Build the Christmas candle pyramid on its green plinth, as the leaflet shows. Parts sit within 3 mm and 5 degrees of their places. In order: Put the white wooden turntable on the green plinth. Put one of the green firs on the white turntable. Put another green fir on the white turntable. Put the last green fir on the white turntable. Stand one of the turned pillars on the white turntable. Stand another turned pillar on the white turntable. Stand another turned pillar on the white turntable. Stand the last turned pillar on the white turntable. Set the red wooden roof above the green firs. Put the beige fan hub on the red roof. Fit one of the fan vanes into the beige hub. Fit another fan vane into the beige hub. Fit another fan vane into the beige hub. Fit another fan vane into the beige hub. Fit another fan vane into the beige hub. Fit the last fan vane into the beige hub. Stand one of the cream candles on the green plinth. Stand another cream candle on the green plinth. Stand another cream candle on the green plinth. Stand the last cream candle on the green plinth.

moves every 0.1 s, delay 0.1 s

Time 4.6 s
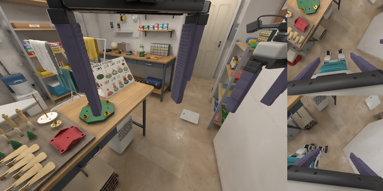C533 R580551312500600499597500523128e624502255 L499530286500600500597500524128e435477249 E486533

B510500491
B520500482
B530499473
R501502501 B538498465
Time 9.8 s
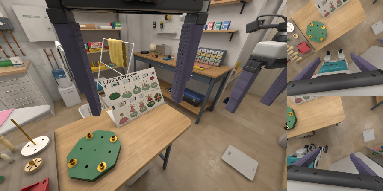C533 R580551313500600499597500523128e624502254 L499529286500600500597500524128e435477249 E486533

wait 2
E510501
E534505
E567510
E598514
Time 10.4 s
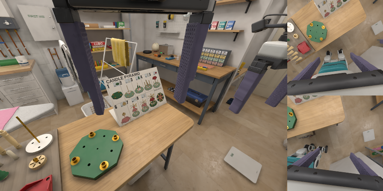C533 R584551309500600499598500519128e625502249 L501529286500600500598500520128e436477252 E489533

E617517
E621517
E608515
E580511
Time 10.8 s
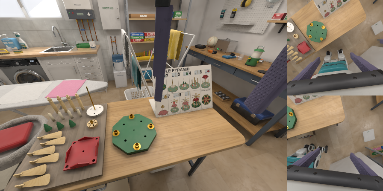C537 R612550264499600499596500473128e622500192 L528528280500600500597500474128e454475278 E515537

hold
hold
hold
hold
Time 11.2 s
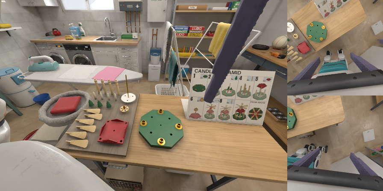C539 R617549233499600500585500448128e608499161 L541527271500600500586500449128e469474289 E531539

hold
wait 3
L501500499499499500500
L502501497498498499500
L504502494497497497500
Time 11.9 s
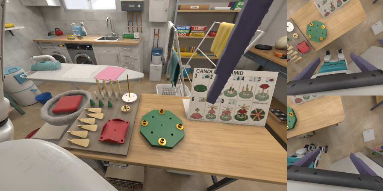C539 R617549232499600500585500448128e607499160 L541527271500600499586499449128e470474290 E531539

L506503492495496496500e495499501
L508503490493494496500e494498500
L511502487491492495500e494498501
L513502485489490494500e492499502
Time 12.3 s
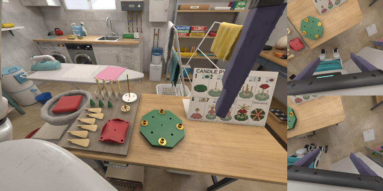C539 R617549232499600500585500448128e607499160 L544528267507599491590490457128e468474290 E531539

L515501484487488493500e490499503
L517498483485485492500e489499504
L519496483483483492500e488499504
L521493484481481492500e488500504
